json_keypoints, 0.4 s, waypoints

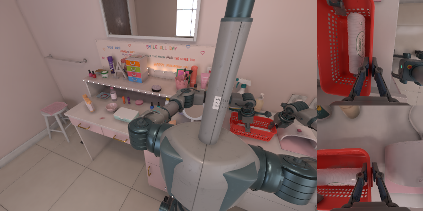R 574 -372 866, 38 5 -92, 1 -100 -5, 11. L 489 -227 877, 13 -29 -95, -99 0 -14, 6. Base. Camera -284 6 1507, 75 33 -58, 39 -92 -3
{"right": {"points": [528.4, -378.1, 976.5, 573.7, -356.1, 866.5, 574.0, -387.4, 864.8]}, "left": {"points": [473.7, -192.5, 990.5, 476.6, -227.5, 875.0, 502.3, -227.3, 878.5]}, "base": [0.0, 0.0, 0.000]}

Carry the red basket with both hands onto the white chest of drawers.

{"right": {"points": [528.7, -379.3, 974.6, 573.4, -345.2, 865.3, 573.9, -398.7, 861.9]}, "left": {"points": [472.9, -193.3, 989.8, 462.6, -227.9, 872.2, 516.2, -227.7, 879.9]}, "base": [0.0, -0.2, 0.000]}
